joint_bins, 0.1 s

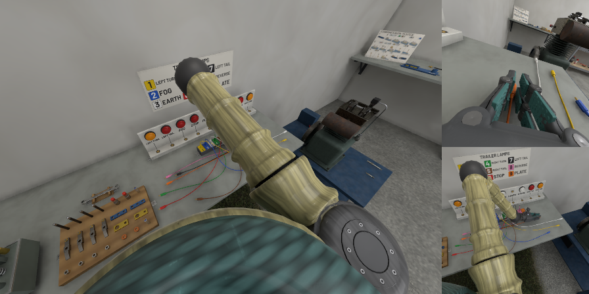R joints 104 -8 -25 102 -95 -44 -1, 674 -587 30, 12 -93 -33, -99 -13 1, 11. Torso joints 700. Base. Head -26 49. Camera 120 -35 746, 59 -29 -75, -44 -90 0

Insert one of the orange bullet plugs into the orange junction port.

129 127 128 129 128 128 128 0 128 128 128 128 128 128
